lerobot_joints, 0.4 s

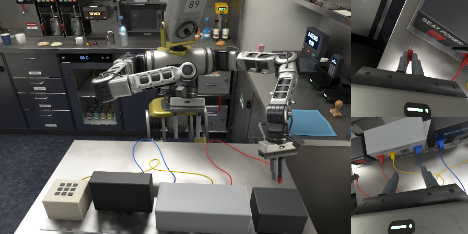R joints 95 18 -79 101 -118 102 -92, 501 -39 177, 55 -11 -83, -19 -98 -1, 60. L joints 104 37 -116 76 91 -61 44, 607 247 55, 35 3 -94, 7 -100 0, 12. Torso joints 389. Base. Camera 1204 -165 676, -85 11 -52, 13 99 -1
{"right_j1.pos": 94.7, "right_j2.pos": 18.0, "right_j3.pos": -79.0, "right_j4.pos": 101.1, "right_j5.pos": -118.1, "right_j6.pos": 102.2, "right_j7.pos": -91.8, "right_grip.pos": 54, "left_j1.pos": 104.0, "left_j2.pos": 36.8, "left_j3.pos": -116.1, "left_j4.pos": 76.1, "left_j5.pos": 91.0, "left_j6.pos": -60.8, "left_j7.pos": 44.1, "left_grip.pos": 11, "t1.pos": 389.2, "forward.pos": 0.0, "left.pos": 0.0, "turn_left.pos": 0.0}

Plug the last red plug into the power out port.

{"right_j1.pos": 94.7, "right_j2.pos": 18.0, "right_j3.pos": -79.0, "right_j4.pos": 101.2, "right_j5.pos": -118.1, "right_j6.pos": 102.2, "right_j7.pos": -91.8, "right_grip.pos": 54, "left_j1.pos": 100.2, "left_j2.pos": 31.8, "left_j3.pos": -112.2, "left_j4.pos": 68.8, "left_j5.pos": 93.9, "left_j6.pos": -59.0, "left_j7.pos": 29.0, "left_grip.pos": 0, "t1.pos": 389.2, "forward.pos": 0.0, "left.pos": 0.0, "turn_left.pos": 0.0}
